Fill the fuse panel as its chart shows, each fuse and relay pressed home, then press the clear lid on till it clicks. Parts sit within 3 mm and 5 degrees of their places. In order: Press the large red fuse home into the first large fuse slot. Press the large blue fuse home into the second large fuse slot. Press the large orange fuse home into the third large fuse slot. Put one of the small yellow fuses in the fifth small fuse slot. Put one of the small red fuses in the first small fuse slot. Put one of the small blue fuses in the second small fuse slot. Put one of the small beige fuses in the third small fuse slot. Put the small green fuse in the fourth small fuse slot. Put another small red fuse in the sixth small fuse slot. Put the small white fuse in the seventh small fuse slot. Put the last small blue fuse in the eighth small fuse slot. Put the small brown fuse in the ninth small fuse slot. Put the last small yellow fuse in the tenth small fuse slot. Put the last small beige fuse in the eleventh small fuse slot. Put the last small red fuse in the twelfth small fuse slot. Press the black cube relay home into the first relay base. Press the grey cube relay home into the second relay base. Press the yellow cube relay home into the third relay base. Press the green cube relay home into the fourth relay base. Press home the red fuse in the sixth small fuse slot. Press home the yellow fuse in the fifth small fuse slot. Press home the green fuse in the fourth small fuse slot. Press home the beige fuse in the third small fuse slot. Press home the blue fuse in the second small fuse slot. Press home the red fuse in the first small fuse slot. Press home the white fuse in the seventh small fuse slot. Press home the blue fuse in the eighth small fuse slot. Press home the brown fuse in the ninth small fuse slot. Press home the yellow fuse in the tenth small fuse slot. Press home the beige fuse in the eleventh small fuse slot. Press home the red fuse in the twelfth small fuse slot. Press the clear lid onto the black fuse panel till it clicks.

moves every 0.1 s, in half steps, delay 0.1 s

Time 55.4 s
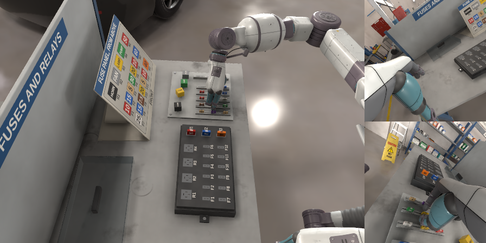C552 R531721451497599490471490405000t522543652i524572654m509554592e642679514 L556658286500600500600500496119t522514652i530370654m506370654e609651183

R500498500t499493502i499507502m499500502
Rt500500501i500500501m500500501
Rt501508497i501492497m500501498
Rt501514495i502486495m500500496
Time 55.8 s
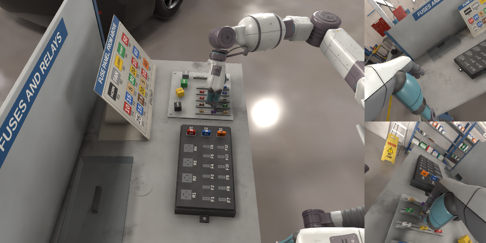C552 R531721451497599490471489405000t522545652i524571654m508554592e642679514 L556658286500600500600500496119t522514652i530370654m506370654e609651183

Rt501510497i502490497m500500496
Rt500508498i501493498m500500496
Rt501506498i501494498m500500496
Rt501506498i501494498m500500496
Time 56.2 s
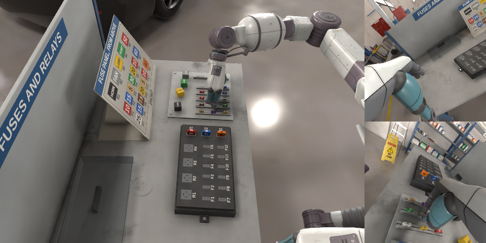C552 R531721451497599490471489405000t522547651i525568653m509554586e642679514 L556658286500600500600500496119t522514652i530370654m506370654e609651183

Rm500500496
Rt501505499i501495499m500500496
hold
R500494500m500501498
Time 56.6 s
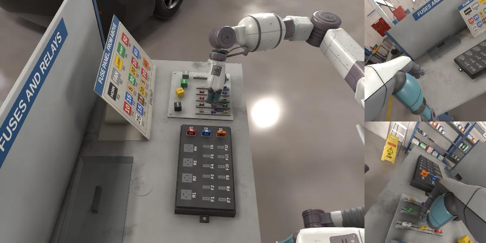C552 R531721451497599490471489405000t522547651i525568653m509554581e642679514 L556658286500600500600500496119t522514652i530370654m506370654e609651183

R500486502m500501498
R498470502
R498452500m500501499
R498430490
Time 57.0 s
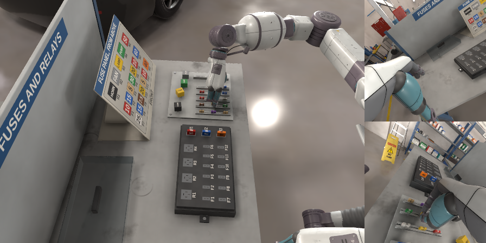C552 R531718451497599490471489405000t522547652i525568654m509555579e642679514 L556658286500600500600500496119t522514652i530370654m506370654e609651183

R498420478
R492434451
R486460421e451496489
R482482398
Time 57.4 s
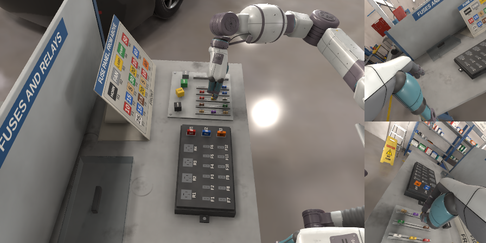C552 R531704447497599490470489405000t522547652i525568654m509556578e638678514 L556658286500600500600500496119t522514652i530370654m506370654e609651183

R480492388
R481500385
R483502385e432508477
R481500383e429504473
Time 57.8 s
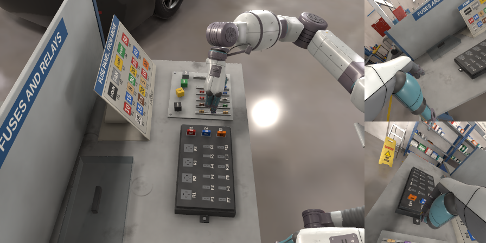C552 R526702423498600490470490405000t522547652i525568654m509556578e621680509 L556658286500600500600500496119t522514652i530370654m506370654e609651183

R481498383e427504470
R482500389e426506466
R484502401e432506467
R488502419498500502500e445504470
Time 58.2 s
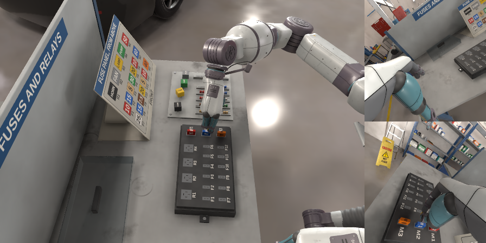C552 R523702403498600491470490405000t522547652i525568654m509556578e609680504 L556658286500600500600500496119t522514652i530370654m506370654e609651183

R491510434e456504474
R493522454
R496538470
R497538486
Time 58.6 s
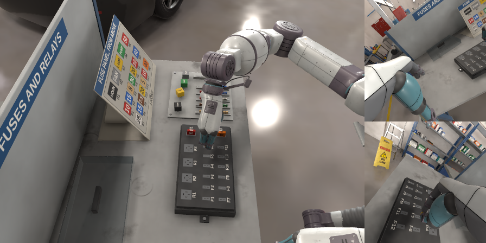C552 R520705388497600490471490405000t522547652i525568654m509556578e599682498 L556658286500600500600500496119t522514652i530370654m506370654e609651183

R499532496
R500516500
hold
R500500500
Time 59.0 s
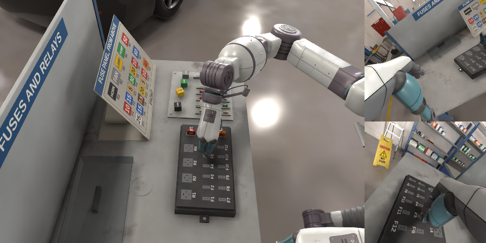C552 R520710387497599490471490405000t522547652i525568654m509556578e599684498 L556658286500600500600500496119t522514652i530370654m506370654e609651183

hold
hold
R500504502
R500506502
R500510500
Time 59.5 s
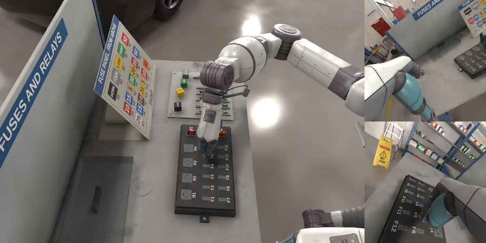C552 R520711387497599490470489405000t522547652i525568654m509556578e600684499 L556658286500600500600500496119t522514652i530370654m506370654e609651183

R498512500
R500510500
hold
hold
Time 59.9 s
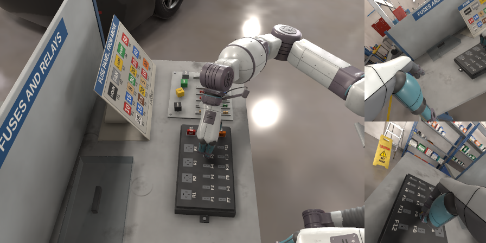C552 R520712387497599490470489405000t522547652i525568654m509556578e600685499 L556658286500600500600500496119t522514652i530370654m506370654e609651183

hold
Rt502512496i502488495m500499502
Rt503521492i503479491
R498508500504500499500t504524491i504476489m500500501
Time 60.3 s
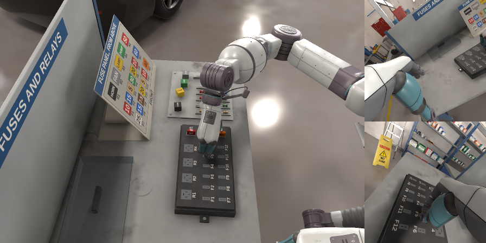C552 R520712387497599490470489405000t522548652i525568654m509555579e600685499 L556658286500600500600500496119t522514652i530370654m506370654e609651183

R498510500506500499500
R496512501508500498500m500501499
R496514503507500496500
R496516503507500496500m500500499
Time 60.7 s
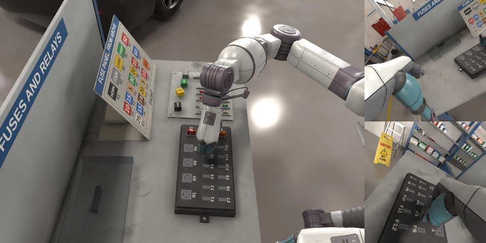C552 R520712387497600493470493405000t522549652i526568654m509556579e598684498 L556658286500600500600500496119t522514652i530370654m506370654e609651183

R496518503
R496518503504500499500
Rt502522491
hold
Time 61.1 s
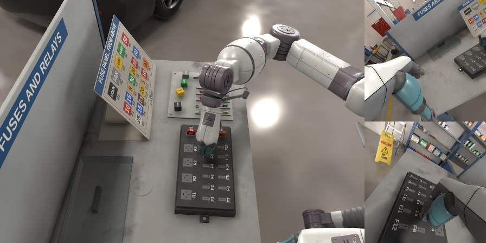C552 R520712387498600496470496405000t522550651i526568654m509556579e597684497 L557658286500600500600500496119t522514652i530370654m506370654e609651183

hold
R497512505498500500500t502517493i503481492
R497506505496500501500t501513495i502484494
R497502505494500501500t501510496i501487495
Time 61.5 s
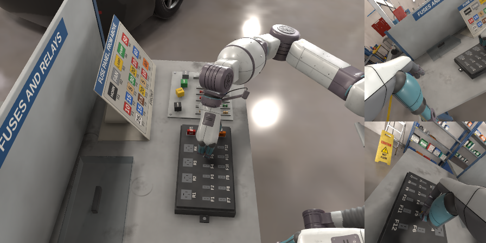C552 R520712387498600495470495405000t523550651i527568654m509556579e597684497 L556658285500600500600500496119t522514652i530370654m506370654e609651183

R499498504494500501500t500508497i499489496
R498494502494500501500t500508498i500490497
R500490502494500501500t501507498i501492497
Re505494503
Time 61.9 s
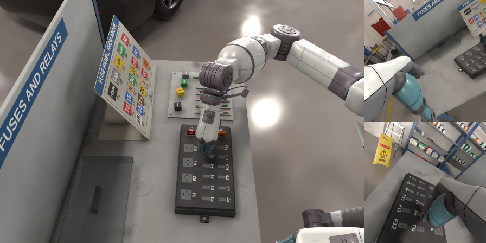C552 R519711388497600491470490405000t521548652i525568654m509556579e599684498 L556658286500600500600500496119t522514652i530370654m506370654e609651183

Ri501494498
Rt501507498
Rt501506498
Rt501507498i501493498
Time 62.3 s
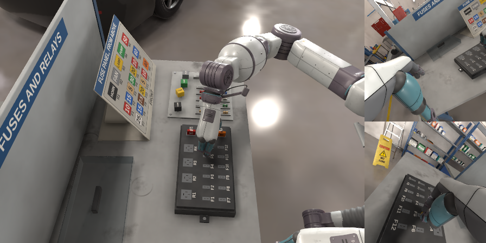C552 R519711388497599490470490405000t521548652i525569654m509556579e599684499 L556658286500600500600500496119t522514652i530370654m506370654e609651183

R502500498
R504502497
R505504497
hold
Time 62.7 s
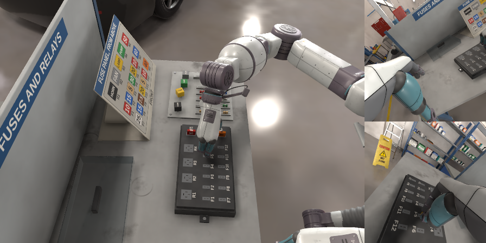C552 R520711387497599490470490405000t521548652i525568654m509556579e599684499 L556658286500600500600500496119t522514652i530370654m506370654e609651183

R500506500
R500510500
R500512500
hold
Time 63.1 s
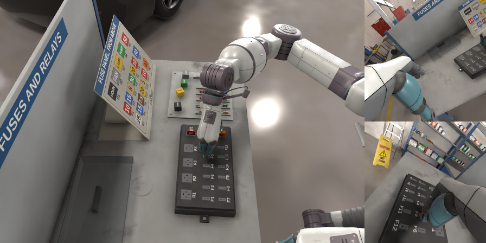C552 R520712387497599490470490405000t521548652i525569654m509556579e600684499 L556658286500600500600500496119t522514652i530370654m506370654e609651183

hold
Rt502513496i503485495m500500501
Rt503522491i504476489
R500508500502500500500t504524490i505473488
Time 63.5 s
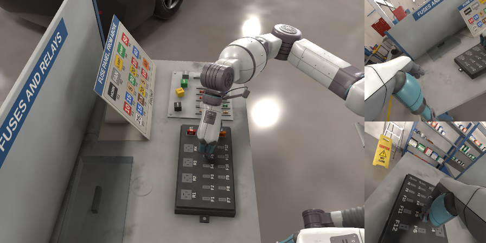C552 R520712387497599490470490405000t521550652i527568655m509556579e600684499 L556658286500600500600500496119t522514652i530370654m506370654e609651183

R498510500506500499500t503524490
R498510500508500498500i501473487m500500499
R496512501508500498500t506523491
R496514501505500497500t506518493i504480491
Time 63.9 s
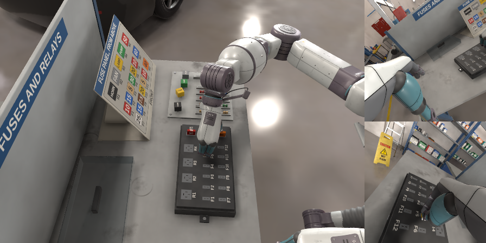C552 R520713387498600493470493405000t518555650i526563653m509556579e599684498 L556658286500600500600500496119t522514652i530370654m506370654e609651183

R496512501505500497500t506518492i504479490
Rt504492504i499505502m500498514
Rt504495504i500501502
hold
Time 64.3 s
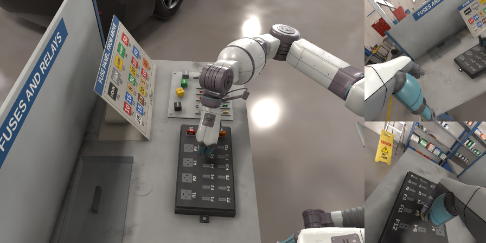C552 R520713387499600496470496405000t517554651i525568655m509553589e597683497 L556658286500600500600500496119t522514652i530370654m506370654e609651183

Rt505498501i501495498
R498502500t506510497i503482494m500501498
Rt507520491i505472488m500499496
Rt507524489i505470486m500500496
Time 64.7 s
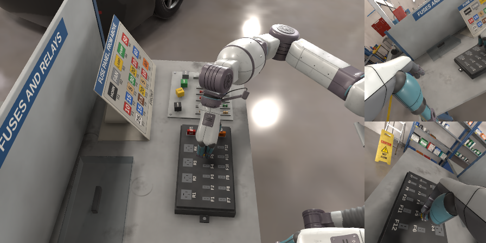C552 R519712387499600496470496405000t517554651i526565655m509554591e597683497 L556658286500600500600500496119t522514652i530370654m506370654e609651183

Rt507524489m500500496
Rt508523489i506474487m500500496
Rt508521490i506476489m500500496
R500506500t507514493i505484493m500500496
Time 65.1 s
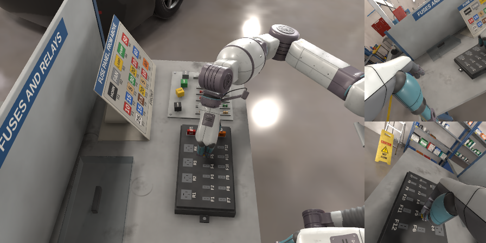C552 R519712387499600496470496405000t515554651i525563654m509554586e596683497 L556658286500600500600500496119t522514652i530370654m506370654e609651183

R500514502t506506497i504491497m500500496
R500520502t504499500i501499500m500500496
R500522502t504499501i496500500m500500496
R498524502t506509497i499486493m500501498
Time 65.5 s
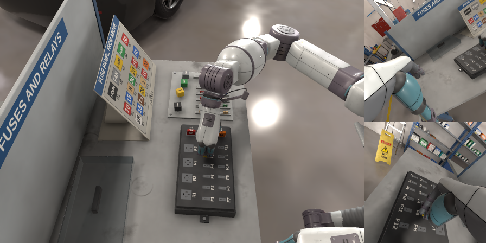C552 R520713387499600496470496405000t515559647i529562654m509554580e597684497 L557657286500600500600500496119t522514652i530370654m506370654e609651183

Rt508517494i502476488m500502499
hold
Rt507512496i500487493
R498518498i503484492
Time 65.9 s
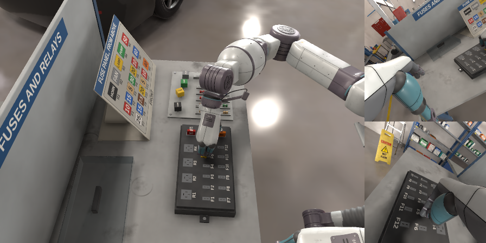C552 R520714387498600496470496405000t513565645i527554651m509556579e597684497 L557658286500600500600500496119t522514652i530370654m506370654e609651183

Rm500499500
hold
R498518500t511512496
R498510500t510508499i503488493m500500497
R498506500t509501502i503495496m500501497
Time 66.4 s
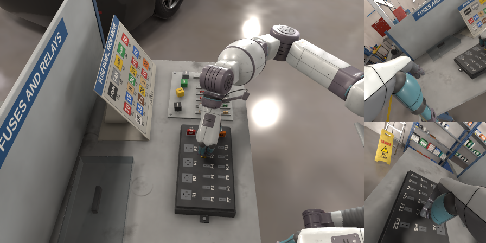C552 R520714387498600496470496405000t513565646i527554651m508557579e597684497 L556658286500600500600500496119t522514652i530370654m506370654e609651183

R498504500t508495504i502502500
Rt507488506i500509504m501501497
Rt504487506m501498501
Rt504488505i499507503m500497504
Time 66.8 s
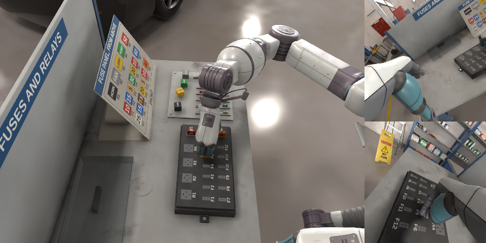C552 R520713387499600496470496405000t514564647i529557652m509558576e597684497 L556658286500600500600500496119t522514652i530370654m506370654e609651183

Ri500506502m500497506
Rt504489504i502506503m500498506
R498500502t503486504i502509503m500499506
R500490500t501477505i501517505m500500505
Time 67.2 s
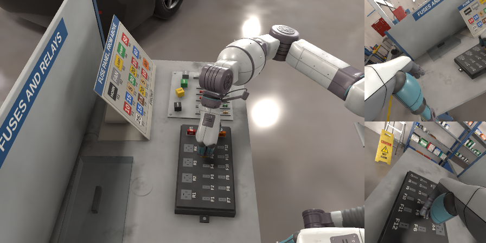C552 R520713387499600496470496405000t514563647i529558653m509555581e597684497 L556658286500600500600500496119t522514652i530370654m506370654e609651183

R500474500t500472504i500524503m500497507
R500460500t503478502i499521501m500500509
R500454500t504488501i498512499e493478497
R500460500i498505499e496478499
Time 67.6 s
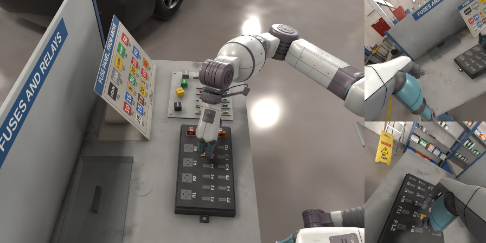C552 R520707387499600496470496405016t517532652i529584656m509554592e596682497 L556658286500600500600500496119t522514652i530370654m506370654e609651183

R500472500t503499501i498501500
Ri498500500
Rt501501500i497500500
Rt501501500i497499499
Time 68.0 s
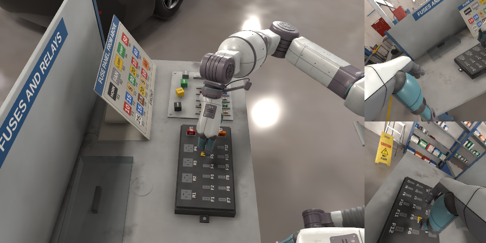C552 R520703387499600496470496405018t520531653i526585656m509555593e595680496 L556658286500600500600500496119t522514652i530370654m506370654e609651183

Ri497499499
Ri498500500
Rt500494502i498509502
Rt501479503i498524502
Rt501464501i499533500
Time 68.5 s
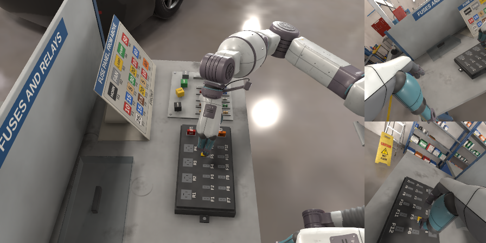C552 R520703387499600496470496405023t520528654i523589656m509555593e595680496 L556658286500600500600500496119t522514652i530370654m506370654e609651183

Rt501463497i499532497
Rt501474496i500523496
hold
hold
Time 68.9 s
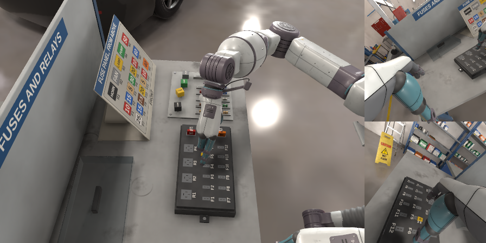C552 R520703387499600496470496405078t521491653i521625654m509555593e595680496 L556658286500600500600500496119t522514652i530370654m506370654e609651183

hold
R498502500500482500500t500502501i500497501
R498504500500462500500t500505501i500494501
R496508499502440500500t500509501i500491501
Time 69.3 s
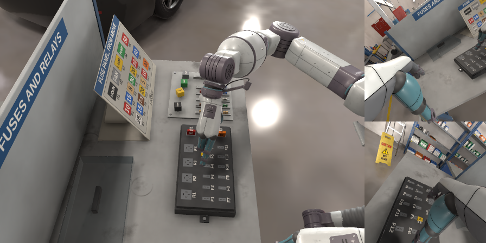C552 R520703387499600496477496403083t522487652i522626654m509555593e593681495 L556658286500600500600500496119t522514652i530370654m506370654e609651183

R495510497504428499500t500511501i500490500
R493510497504418499500t500511501i500490500e432510444
R495510497504416499500i500490500e428506437
R495510497504414499500i500490500e427504431
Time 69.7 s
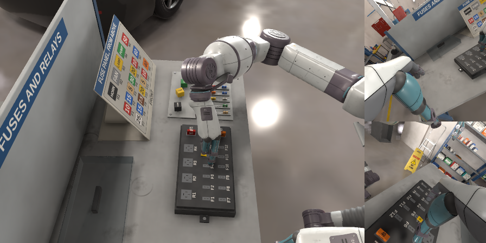C552 R519705387500600497520497402066t522498655i522614655m509555593e585684488 L556658286500600500600500496119t522514652i530370654m506370654e609651183

R497510496504414499500t500501498i500490494e431504430
R496510499504414501500t499505499i501489489e435498429
R496510499504414501500t499508499i502490484e445466440
R496508499506418501500t500509498i503491486e453436446
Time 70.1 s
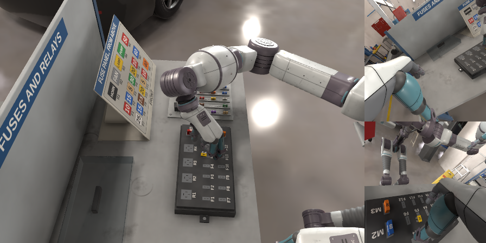C552 R518707387500600497571498430053t522504654i522600649m509555593e572685476 L556658286500600500600500496119t522514652i530370654m506370654e609651183

R498506498506424501500t501510493i502491492e462418454
R498504498504440501500t502511485i501491497e475428466
R498502500502460502500t502511482i501494499e483444475
R498502502502480502500t501509487i500496500
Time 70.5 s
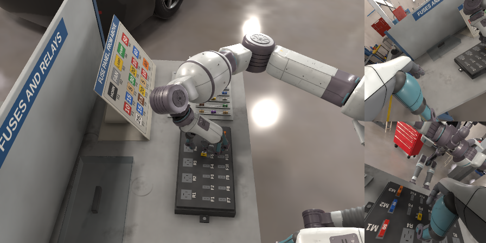C552 R518709387500600499597500477030t523520643i525586635m509555593e564670466 L556658286500600500600500496119t522514652i530370654m506370654e609651183

R500500502502492500500t500509494i500498500
Rt500507499i500499500
Rt501502501i501495498m500500499
Rt501500500i500499500m500499500
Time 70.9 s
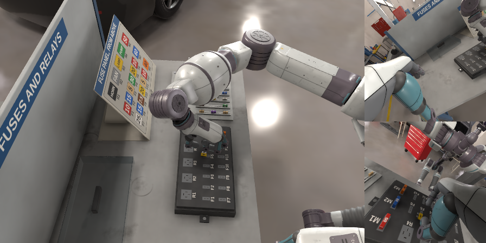C552 R518709387500600499599500483019t524530634i526583635m509555593e564668465 L556658286500600500600500496119t522514652i530370654m506370654e609651183

R500500498504500501500t500503499i500501500e497486495
R500502498512500500500t500505497i500498499m500500499e493464485
R499502496522500498500t501511496i502491496m500500496e486444470
R497502496530498496500t500501500i500501501m500500501e479444457
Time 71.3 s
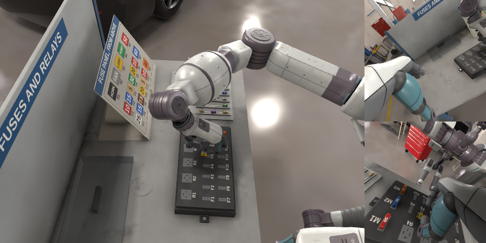C552 R517709387500600503599500483016t524532633i526582635m509554593e563666464 L556658286500600500600500496119t522514652i530370654m506370654e609651183

R499502494536498495500m500500502e475442446
R497504496540498494500e477428437 Le498502500
R497504496540498494500e479414427
R497504496540498494500e482412418
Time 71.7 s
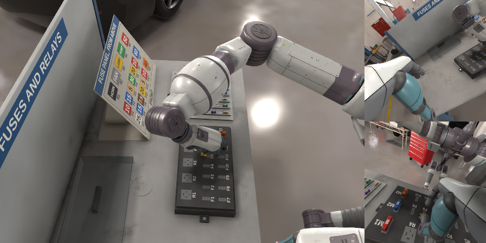C552 R517710387504597526599500484014t524534633i526582635m509554593e559653454 L556658286500600500600500496119t522514652i530370654m506370654e609651183

R499506496540500494500e484418411
R499504496540500496500e487420405
R498506498538498497500e488430398
R497502496536498497500e492438400
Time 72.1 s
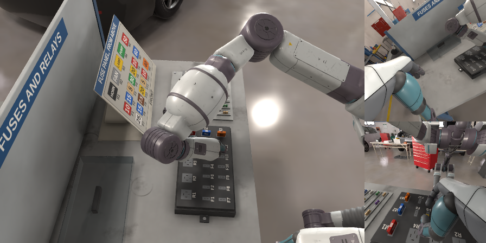C552 R517711387508586551599500485015t524533633i526583636m509554593e555637437 L556658286500600500600500496119t522514652i530370654m506370654e609651183

R500504498530498498500e495454411
R500502498522498498500e499466431
R500502500514498499500
hold
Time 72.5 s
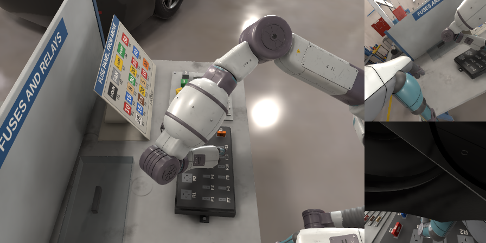C552 R517711387509573568599500486015t524533633i526583636m509554593e554627420 L556658286500600500600500496119t522514652i530370654m506370654e609651183

hold
hold
hold
R499516494
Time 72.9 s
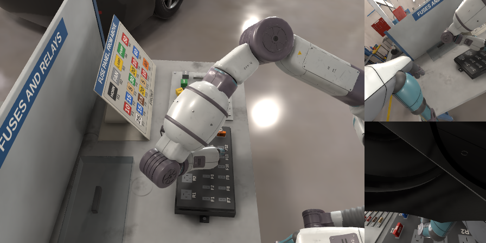C552 R517711388509571570599501487015t524533633i526583636m509554593e554626418 L556658286500600500600500496119t522514652i530370654m506370654e609651183

R500532490e486532501
R500538492e485538505
R499532496e488536513
R500522500e491524506
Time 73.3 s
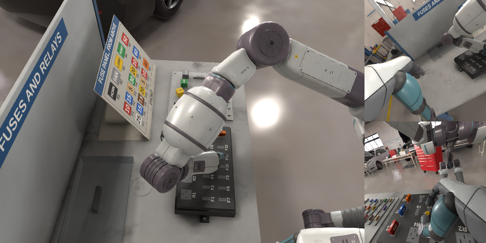C552 R517716386509571570599500487015t524533633i526583636m509554593e552631418 L556658286500600500600500496119t522514652i530370654m506370654e609651183

R502514500e495516507
Re499506504
R500502500
hold
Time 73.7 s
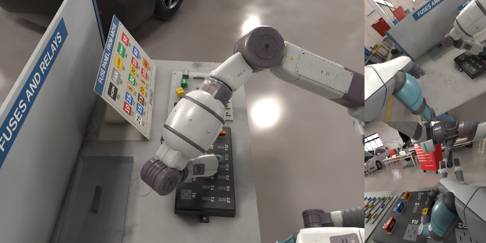C552 R517719386509571570599500487015t524533633i526583636m509554593e551634419 L556658286500600500600500496119t522514652i530370654m506370654e609651183

hold
Rt500503500i500496500
R500502500t500505500i500495500
Ri501495500
Ri501495500
Ri501495500
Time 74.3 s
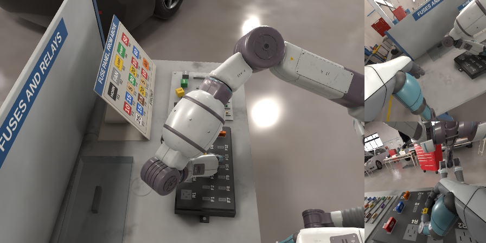C552 R517719386509571570599500487008t524538633i526578636m509554593e551634420 L556658286500600500600500496119t522514652i530370654m506370654e609651183

Rt500501500i500495500
Rt500502500i500495500
Rt500503500i501495500
Rt500500499i500499499
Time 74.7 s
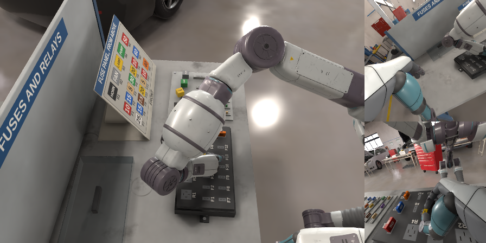C552 R517719386509571570599500487004t524539633i527573636m509554593e551634420 L556658286500600500600500496119t522514652i530370654m506370654e609651183

Rt500502498i501497497m500500497
Rt500503498m500499496
Rt500505499i500496499
Ri500496499m500500496
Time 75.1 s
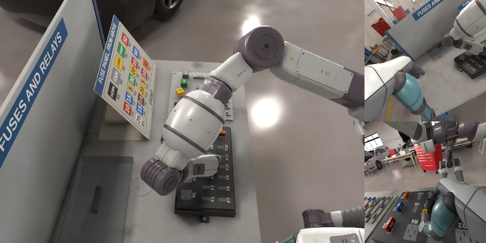C552 R517719386509571570599500487005t524538633i527572635m509554591e551634420 L556658286500600500600500496119t522514652i530370654m506370654e609651183

Rm500500496
Rm500500496
Rm500500496
hold
